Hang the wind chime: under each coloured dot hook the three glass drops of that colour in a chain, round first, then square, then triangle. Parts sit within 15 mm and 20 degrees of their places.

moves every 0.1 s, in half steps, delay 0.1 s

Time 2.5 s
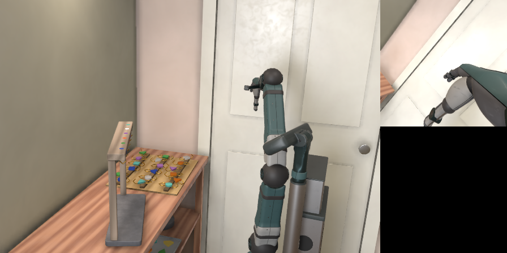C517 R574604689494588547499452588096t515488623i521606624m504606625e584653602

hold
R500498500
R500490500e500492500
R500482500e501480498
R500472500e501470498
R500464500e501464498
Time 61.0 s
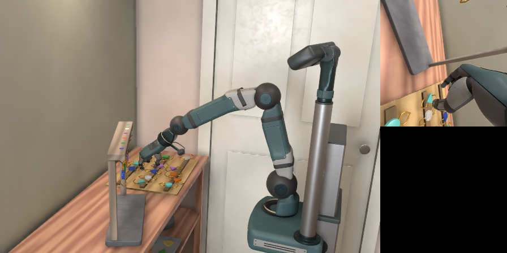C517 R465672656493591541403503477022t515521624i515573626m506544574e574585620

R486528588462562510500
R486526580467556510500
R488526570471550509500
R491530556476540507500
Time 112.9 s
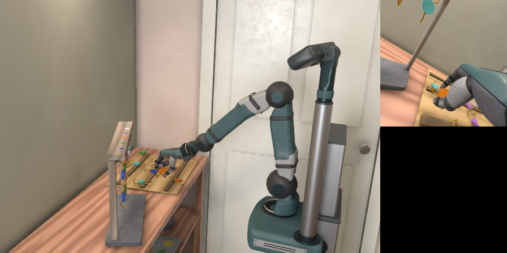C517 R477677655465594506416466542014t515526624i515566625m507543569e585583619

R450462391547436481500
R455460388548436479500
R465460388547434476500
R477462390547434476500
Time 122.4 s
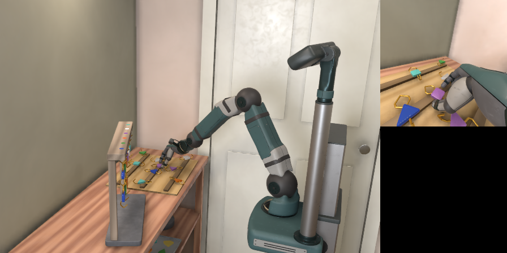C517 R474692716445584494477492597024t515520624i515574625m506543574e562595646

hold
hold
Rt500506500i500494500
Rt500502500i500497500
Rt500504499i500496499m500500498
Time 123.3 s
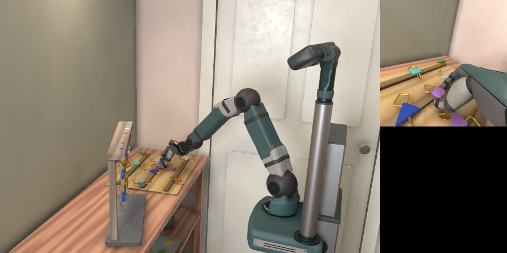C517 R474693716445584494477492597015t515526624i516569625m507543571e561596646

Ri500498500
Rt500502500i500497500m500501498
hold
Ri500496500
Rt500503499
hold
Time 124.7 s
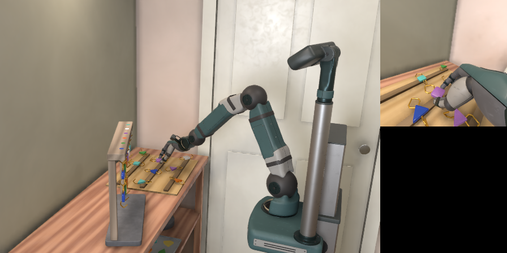C517 R474682705436577494479490597015t515526624i515567625m506544568e568590637

R491478380493498538500
R489482369491494543500
R487484364490490547500
R483480362486486550500
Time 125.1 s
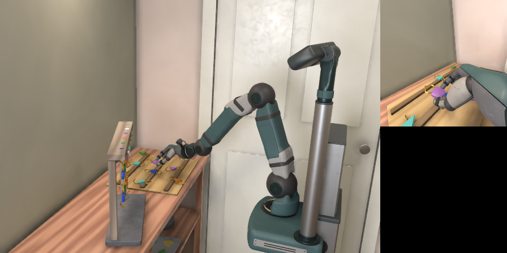C517 R472677684420558489480489597015t515526624i515567625m506544568e571587630

R479476363486484552500
R475474366484480556500
R475472366484476558500
R480470366481472555500
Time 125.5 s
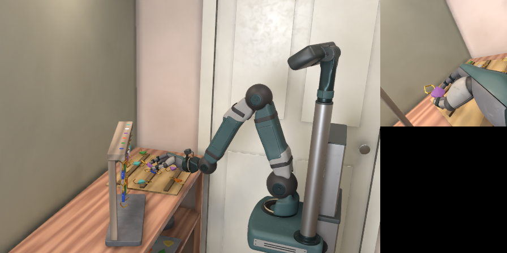C517 R467670653406519473471490595015t515526624i515567625m506544568e565589626

R486466366480470550500
R496466367482468545500
R502468374483468536500
R507472386486470529500
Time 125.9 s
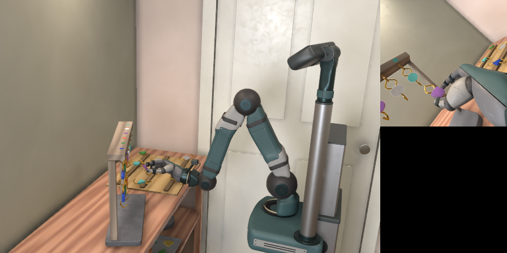C517 R467663630411488455456490589015t515526624i515567625m506544568e557592623

R504474399488474523500
R493480417491478518500
R482486436493482513500
R478492460495490507500
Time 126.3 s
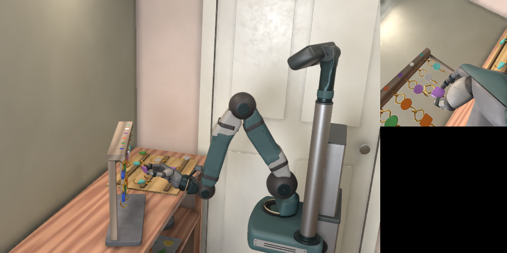C517 R467657611423472443443490582015t515526624i515567625m506544568e552594617

R479496480499494504500
R488498492
R495500496
hold
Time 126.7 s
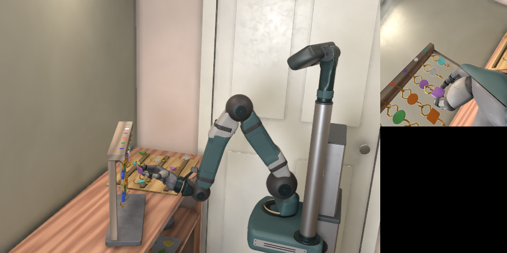C517 R464656607426469440441489580015t515526624i515567625m506544568e550595615

hold
R494498500496498492500
R488498498495498485500
R484500498495498485500
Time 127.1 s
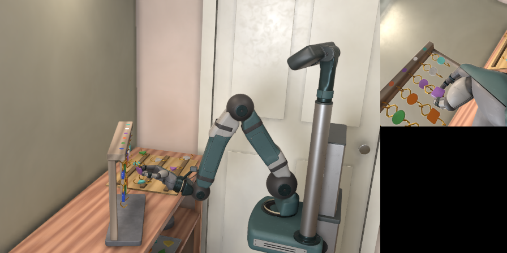C517 R463656607425471440440492579015t515526624i515567625m506544568e550595615

R480504497494498487500
R476508496496498494500
R479508495497498503500
R478512496500500513500
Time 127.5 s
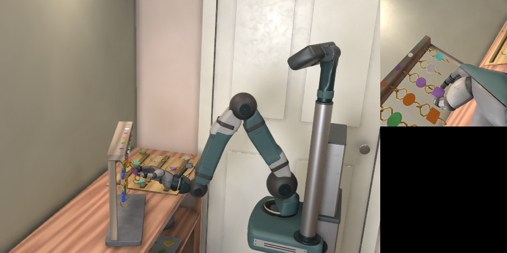C517 R459657606425473440438499579015t515526624i515567625m506544568e553593615

R479514499500500519500
R480516502500500523500
R484514503500500525500
R488512504499500521500
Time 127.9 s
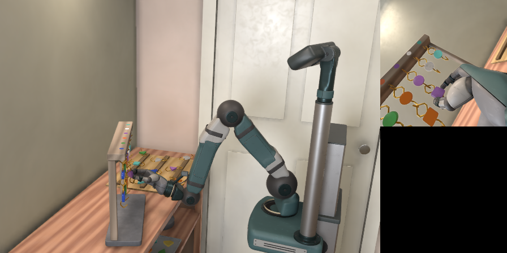C517 R454659606429463440439490578015t515526624i515567625m506544568e542601614

R492508504499500515500
R497504503499500508500
hold
hold
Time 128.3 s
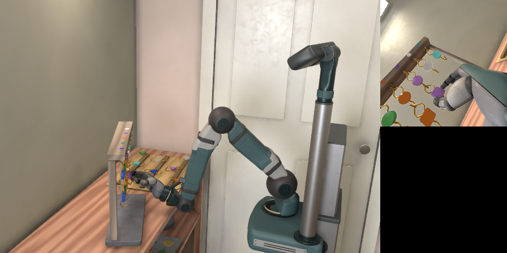C517 R453661606433457440440485579015t515526624i515567625m506544568e535607614

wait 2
Ri500497499
Rt500501500i500499500
Rt500499500i500501500
Rt500497500i500503500
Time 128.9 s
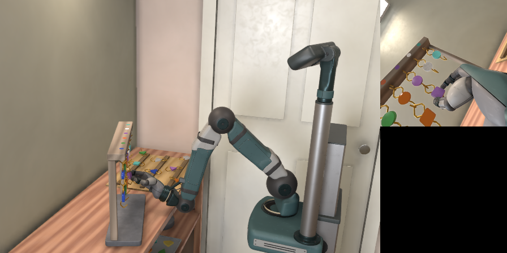C517 R453661606433456440440485579015t515526625i515568625m506544568e535607614

Rt500496500i500504500
Ri500503500
Rm500500502
Rm500499504
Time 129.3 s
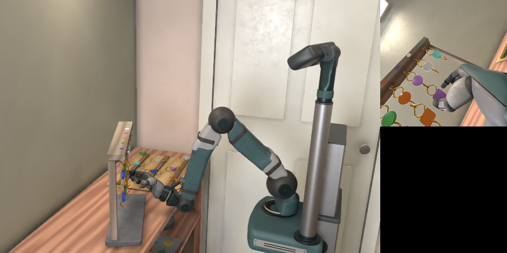C517 R453661606433456440440485579020t515523625i515571625m506544568e535607614

Rm500499505
R511498506502502501500m500500502
R520496516503504497500t501498500i500502500m500500502
R533496533507510492500m500500502
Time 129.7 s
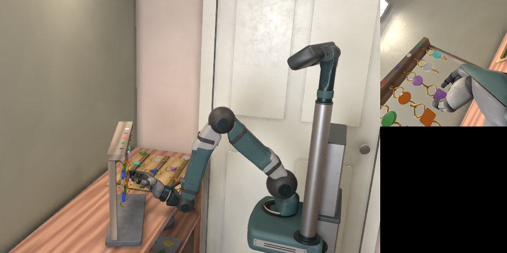C517 R454661607432457440440485579021t515522625i515572625m506543572e535607615

R540498550510516484500m500500502
R540502572518524473500t500499500
R538506592524530462500
R535510610530536451500
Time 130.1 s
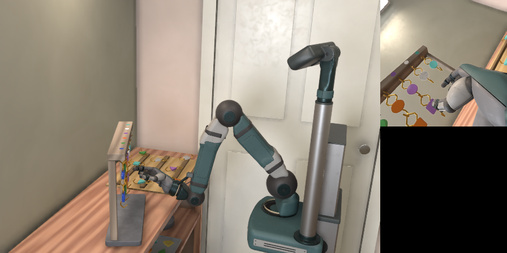C517 R461661617422469446448485584023t515520625i515574625m506543574e543600619

R531516623531536443500
R530518630533534437500
R532518632533530437500
R534518633531526437500
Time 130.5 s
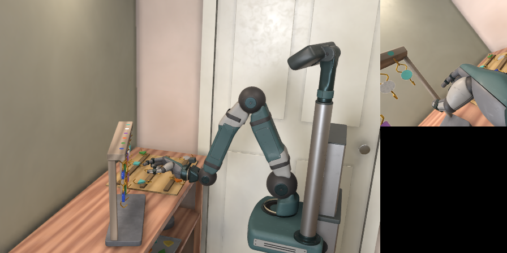C517 R467666641407513465463483591024t515520625i515574625m506543574e564588623

R537518634530522439500
R542518632530518440500
R547518631530512440500
R551518633529508442500
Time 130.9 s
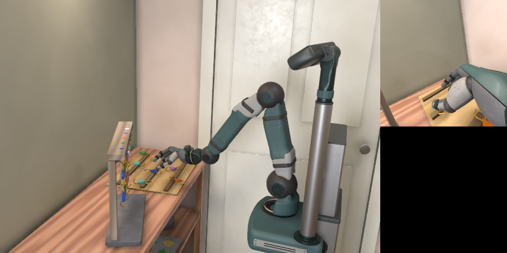C517 R474671667418556486468477592024t515520625i515574625m506543574e579584623

R553516631528504444500
R553516633523502447500
R554514634519498447500
R552510635516496448500
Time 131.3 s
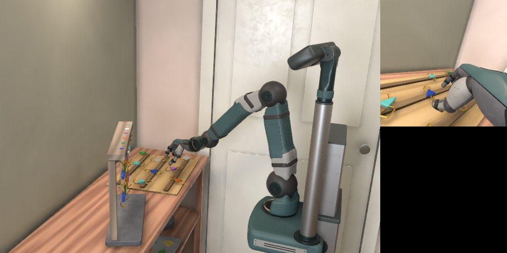C517 R487677696450586502460474588024t515520625i515574625m506543574e579585628

R552508635513492452500
R550508634510490455500
R549506630508488458500
R545508618504488463500
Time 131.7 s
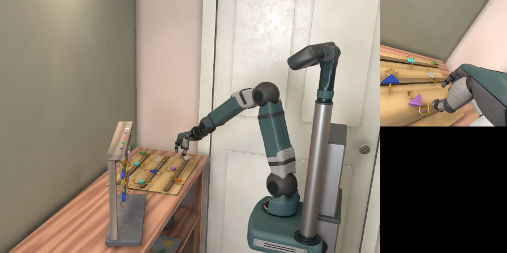C517 R496679719477597507449482584024t515520625i515574625m506543574e576588636

R540514601502488469500
R531520579502490475500
R524524559502492482500
R516524538501494490500
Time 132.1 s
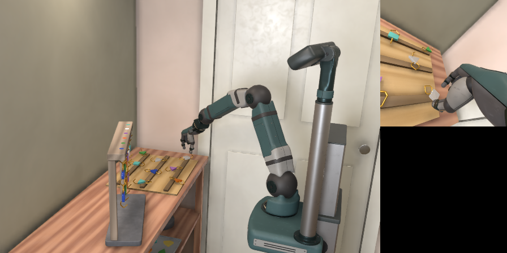C517 R505682740500600508439493579024t515520625i515574625m506543574e571593649

R508522520
R504512508501500498500
hold
hold
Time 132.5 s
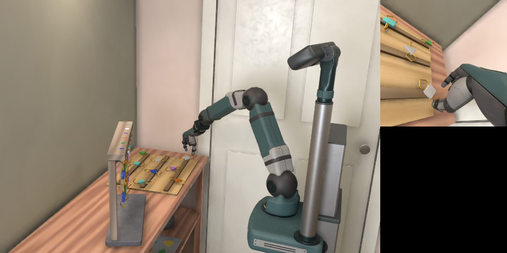C517 R507686745504600508437496577024t515520625i515574625m506543574e569596654

hold
R496510499499502502500
R494520500498506506500
R492526499496506505500
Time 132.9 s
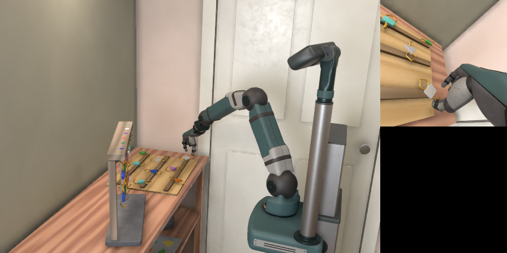C517 R507688745503600508438496579024t515520625i515574625m506543574e569597654

R494526500497506503500
R496524501
R498520499499502502500t500507500i500494500
R500514500t500504500i500495500
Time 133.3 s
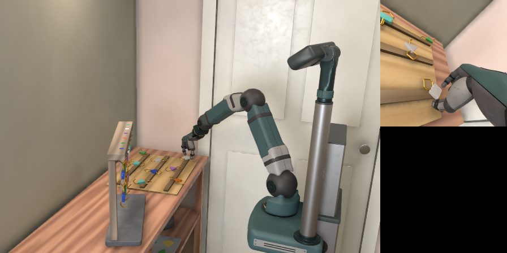C517 R506692745502600506440496580023t515520625i515574625m506543574e567598656

R500508500t500505499i500496499m500500498
R500504500t500504500i500495500m500500501
Rt500504500i500495500m500500501
Ri500496500
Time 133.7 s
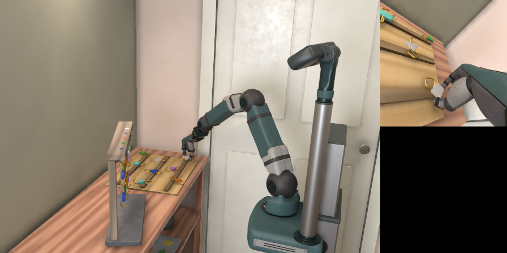C517 R506694745501600506441496580015t515526624i515568625m506543574e567599657

Rt500501499i500498499m500500499
Rt500502499i501497499m500500497
Rt500505499i501495499
R500498500m500500497
R499488497m500500497
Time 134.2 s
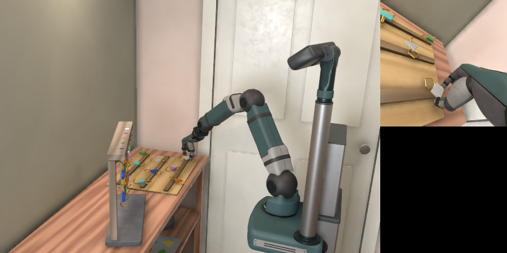C517 R506694745501600506441496580014t515527624i516567625m507543571e567599656

R498476495
R495462483499502504500m500500498
R490452467497504508500
R485452442494506511500
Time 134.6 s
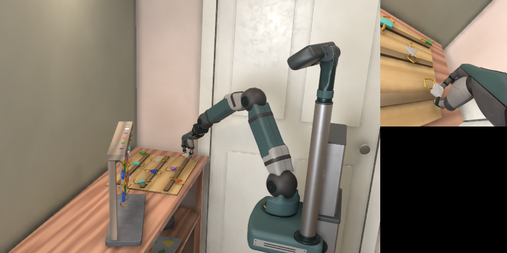C517 R505688743500600505442495581014t515527624i516567625m507543569e568597654

R476458417491508514500
R470468394487510519500
R463478377486512523500
R460480367483512524500
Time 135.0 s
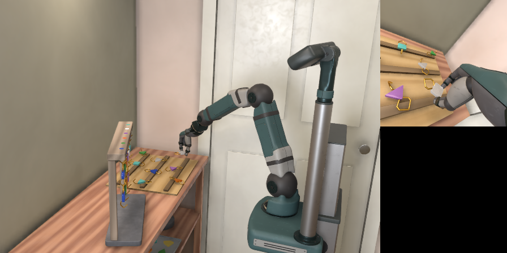C517 R500680725489599499447494585014t515527624i516567625m507543569e572591643

R459478364482510526500
R457474364480510527500
R455472363479510529500
R455470363477508528500
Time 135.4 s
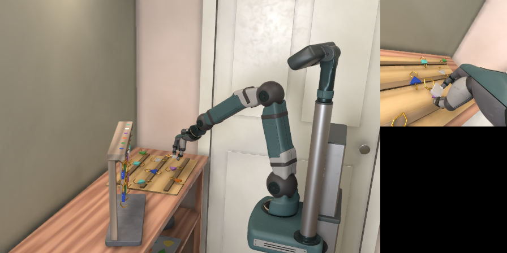C517 R491675697470595489455496589014t515527624i516567625m507543569e579585629

R455466363477506530500
R457464364476506532500
R460464363476504532500
R462466361473500533500
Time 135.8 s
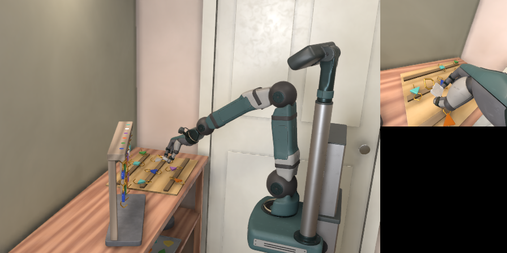C517 R482668670450584478461501592014t515527624i516567625m507543569e588583619

R465468358473498535500
R467470359472496537500
R470472362470494538500
R470476375471492534500
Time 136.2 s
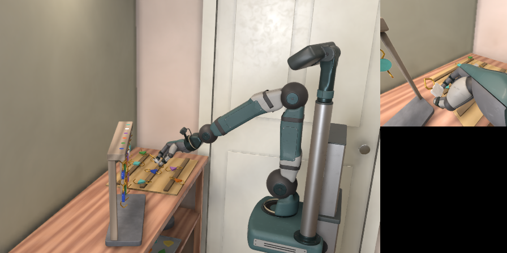C517 R475661643432564463458508591014t515527624i516567625m507543569e597583614

R469480389473490529500
R467484414477492522500t502505499i500496499
R466488435482492515500
R469494457488494509500
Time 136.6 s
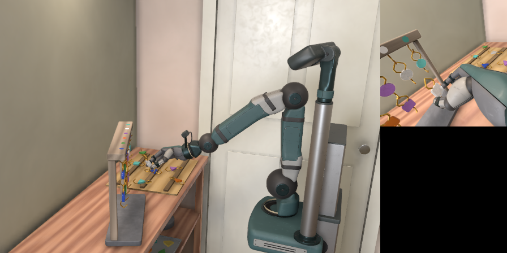C517 R469656623424543450452515586014t516527624i515567625m507543569e597583614

R473496475494496506500
R484500490
hold
hold
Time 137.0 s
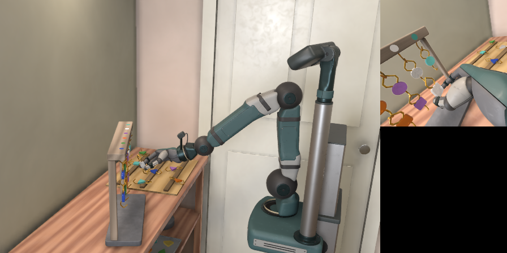C517 R465656618424538447449517585013t516527624i515567625m507543569e592583615

hold
R494500500
R487502500501500503500
R482504498501498504500t499504499i500495499
R478506496500498506500
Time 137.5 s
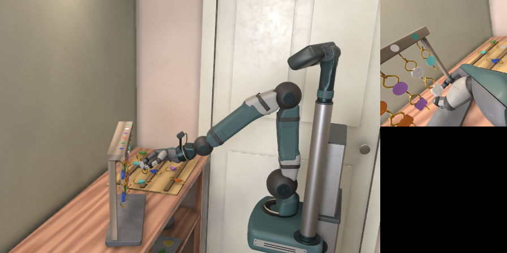C517 R464656618424538447449516585013t516527624i515567625m507543569e591583615

R478506496500500506500
R477508498500500506500
R479510499501500509500
R480510497502498513500
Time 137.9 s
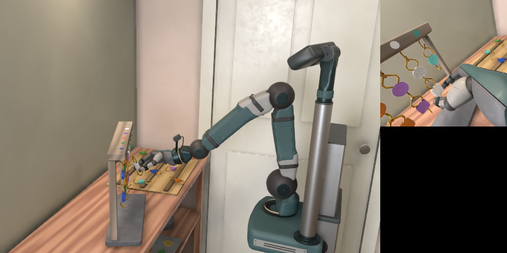C517 R459657617423535447448514584014t515527624i515567625m507543569e585583616

R480514497501500515500
R481514500502500520500
R483516500502500524500
R487516502502500524500
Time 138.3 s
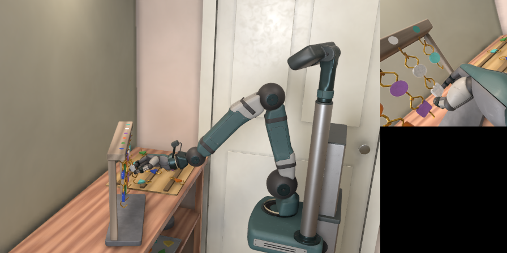C517 R455659617420527446446507584014t515527624i515567625m507543569e576585616

R489512502502500520500
R492508504501500515500
hold
R499502502499500504500
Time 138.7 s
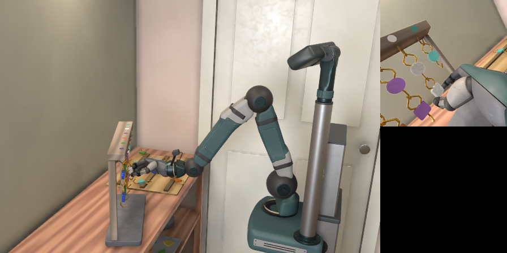C517 R452662617417516447446498584014t515527624i515567625m507543569e566587617

hold
R500500500
hold
hold
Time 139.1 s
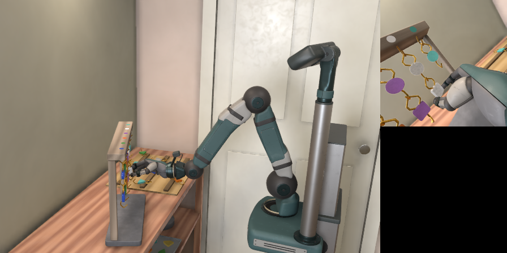C517 R452662618417514447446498584014t515527624i515567625m507543569e565588617

hold
Rt500504499i500497499
Rt500501500i500499500
Rt500499500i500501500
Rt500496500i500503500
Rt500496500i500504500
Ri500503500
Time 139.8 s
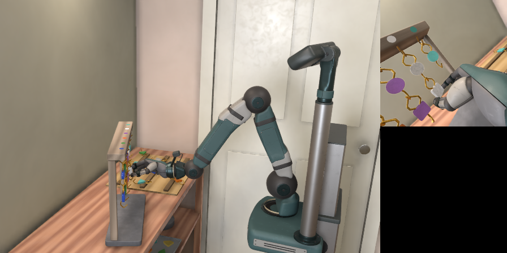C517 R452662617417514447446498584016t515525624i515569625m507543569e565588617

Rm500500502
Rm500500504
R502500501m500500504
R511500506501502498500
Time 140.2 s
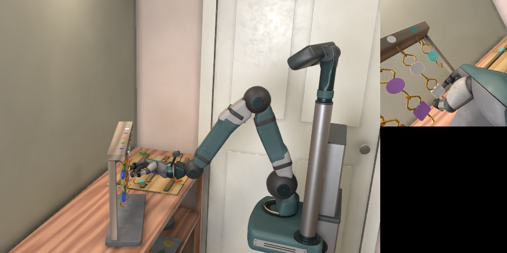C517 R452662617417514447446498584020t515522624i515572625m507543571e565588617

R521502514503502497500t500497500i500503500m500500502
R530504530509506493500
R534506548515508486500
R528510571528512476500
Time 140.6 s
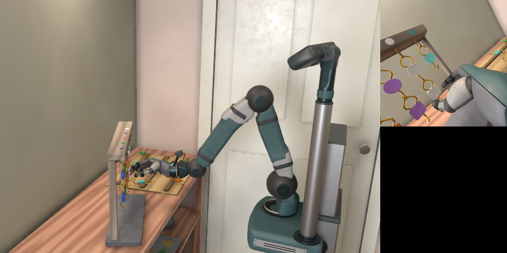C517 R455662621416518449448497585023t515521624i515574625m507543573e568587617

R519514591536512464500
R505520612544510454500
R496522626547506446500
R485524633545500444500
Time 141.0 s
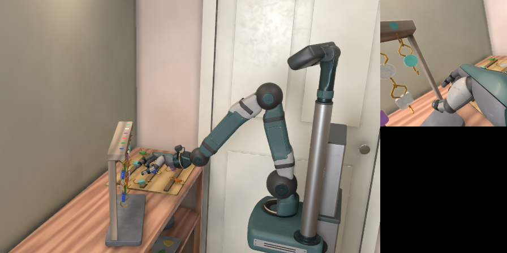C517 R460666638420548463452488587024t515520624i515575625m507543574e576585619

R478526634542494447500
R469526635541490451500
R465528636538486454500
R463528635534484457500
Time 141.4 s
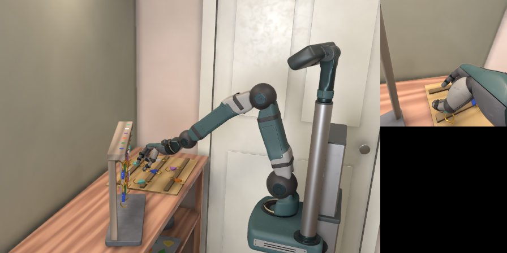C517 R456673665446582481443481580024t515520624i515575625m507543574e570587625

R465528636532480458500
R466528632529478461500
R469530629525476464500
R474528616522478468500
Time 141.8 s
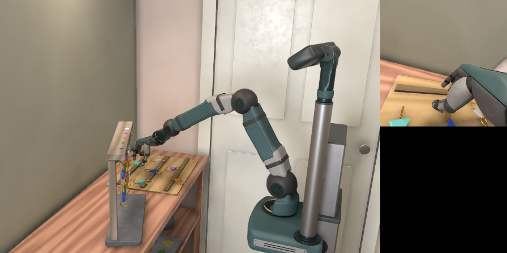C517 R449679692475597495428484567024t515520624i515575625m507543574e555596638

R477524600518478473500
R482518581514482479500
R488514564510486484500
R492510546508490490500
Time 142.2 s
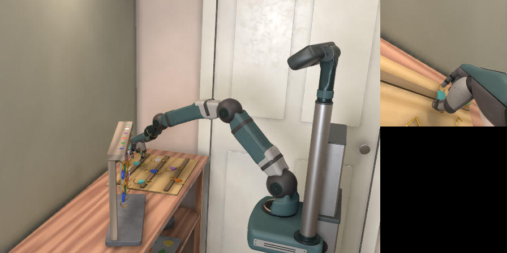C517 R445684713496600506416493554024t515520624i515575625m507543574e544608649

R494506530505492493500
R497504514503496497500
hold
hold
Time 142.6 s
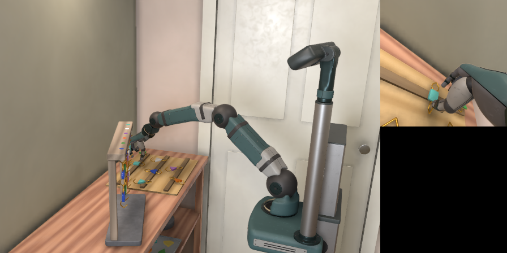C517 R444686720501600510413496549024t515520624i515575625m507543574e541614653

hold
R499510497
R498518495
R496526494
